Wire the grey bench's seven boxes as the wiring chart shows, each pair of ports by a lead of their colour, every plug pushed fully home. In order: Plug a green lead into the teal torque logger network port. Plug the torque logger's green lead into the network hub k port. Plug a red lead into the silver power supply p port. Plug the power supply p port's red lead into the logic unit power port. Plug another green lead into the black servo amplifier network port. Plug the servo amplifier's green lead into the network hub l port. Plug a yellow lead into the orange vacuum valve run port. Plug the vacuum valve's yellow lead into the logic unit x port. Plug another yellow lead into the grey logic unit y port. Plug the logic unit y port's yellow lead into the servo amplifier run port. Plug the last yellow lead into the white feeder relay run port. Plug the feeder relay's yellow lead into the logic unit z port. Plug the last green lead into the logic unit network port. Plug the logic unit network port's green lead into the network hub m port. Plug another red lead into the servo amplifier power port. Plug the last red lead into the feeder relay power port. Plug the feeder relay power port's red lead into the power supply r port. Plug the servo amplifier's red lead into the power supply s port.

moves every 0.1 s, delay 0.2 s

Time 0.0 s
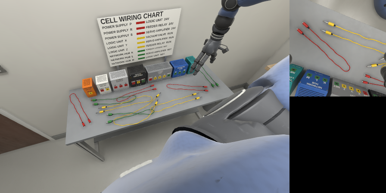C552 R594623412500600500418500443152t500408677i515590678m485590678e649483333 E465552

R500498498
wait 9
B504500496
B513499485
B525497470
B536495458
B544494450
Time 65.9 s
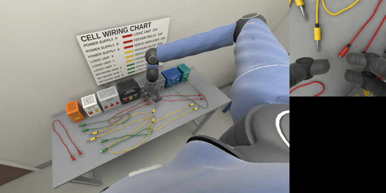C551 R512684394501600500418501557023t500477659i515522660m485522660e610556387 E474552

hold
hold
R499499500
hold
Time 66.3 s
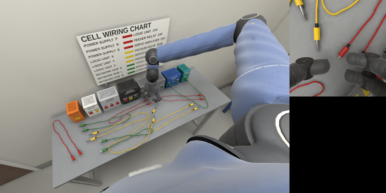C551 R512684394500600500418500557023t500477659i515522660m485522660e610556388 E474552

R499499499
hold
hold
R497503499502506502500
R495509499504513504500
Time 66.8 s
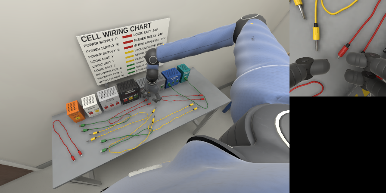C551 R512684395500600500418500557023t500477659i515522660m485522660e610556388 E474552

R495514499505518505500
R493516499506522506500
R492519499508524507500e506515495
R491519499509524506500
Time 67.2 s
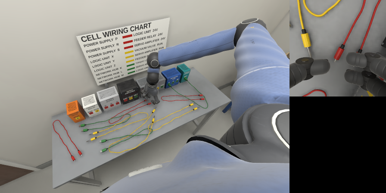C551 R510689395496600506433492573023t500477659i515522660m485522660e612560386 E474552

R493518498506517504500
R496516498503509502500
R499513499
R500510499
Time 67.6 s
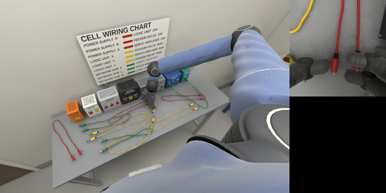C551 R507698396492598518458481589023t500476659i515522660m485522660e611566386 E474552

R500507498
R499505498
hold
hold
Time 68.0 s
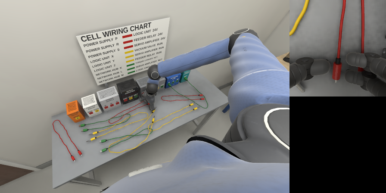C551 R507702396492598519459480589022t500477658i515522660m485522660e610570386 E474552

Rt500504501i500496500m500496500
Rt500505501i500495500m500495500
Ri500495500m500495500
Rt500503501i500495500m500495500
Rt500503501i500495500m500495500
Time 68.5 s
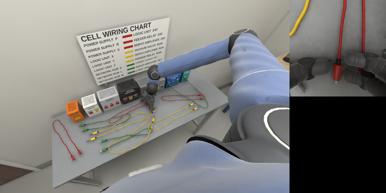C551 R506703396492598518459480589016t500481658i515519660m485519660e610570386 E474552

Ri500495500m500495500
Rt500503500i500495500m500500501
R500501499t500498500i500495500m500501500
Ri500495500
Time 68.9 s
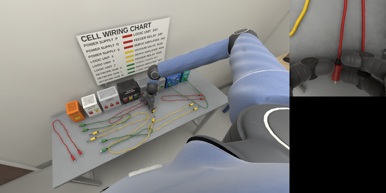C551 R506703396492598518459480589007t500484658i515513660m485514660e610570386 E474552

R500501499501500500500t500501500i500498499m500497499
Rt500503499i500499498m500496498
hold
Ri500498499m500497499
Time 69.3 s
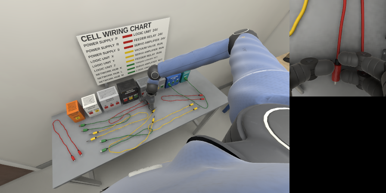C551 R506703396492598519459480589006t500483657i515509660m485514660e610570386 E474552

hold
hold
Rt500504499i500497498m500496498
hold
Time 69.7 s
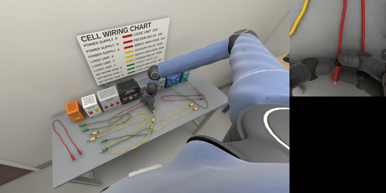C551 R506703396492598519459480589005t500484657i515510660m485514660e610570386 E474552

hold
R500500499t500505498i500496498m500495498
R500497499
R500493499t500506498i500495498m500494498
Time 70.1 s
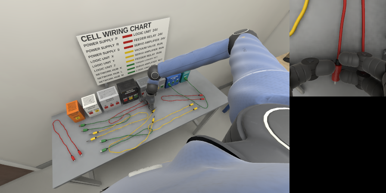C551 R506703396492598519459480589005t500485657i515510660m485514660e610570386 E474552

R500485499t500506497m500493497
R500479498t500507497i500494497e505487500
R499476498t500508496m500492496
R499476499i500493496
